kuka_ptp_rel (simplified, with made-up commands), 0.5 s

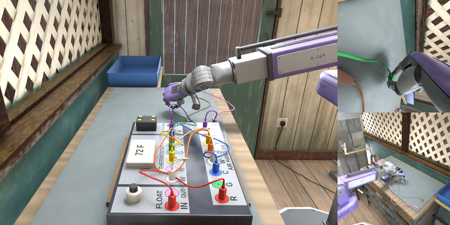R joints -1 77 87 -53 -52 21, 693 -132 42, -12 -66 -74, 98 -17 0, 0, tips 15 39 122, 16 64 122, 6 34 80, -9 29 70, -17 31 61. Torso joints 686. Base. Camera 738 908 467, -2 -92 -40, -100 2 0

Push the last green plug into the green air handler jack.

PTP_REL {A1 -2.13, A2 7.01, A3 -29.6, A4 14.39, A5 -0.94, A6 -8.75}
GRIP(0.4)
SET_thumb({thumb_x -0.4, thumb_y 1.0, thumb_z -0.7})
SET_middle({middle_x -0.1, middle_y -0.2, middle_z -2.0})
